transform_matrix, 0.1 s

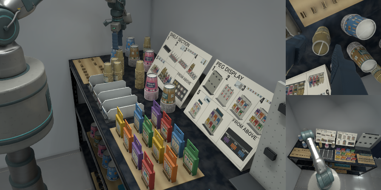R 625 430 185, 7 9 -99, 63 77 11, 52. Base. Camera 149 -1048 746, 34 79 -51, 92 -38 2
matrix: -0.777 0.626 0.069 0.625 0.630 0.772 0.085 0.430 0.000 0.110 -0.994 0.185; gripper: 0.052
base: 0.000 0.000 0.000

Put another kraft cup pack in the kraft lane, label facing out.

matrix: -0.783 0.617 0.076 0.626 0.622 0.779 0.083 0.429 -0.008 0.112 -0.994 0.169
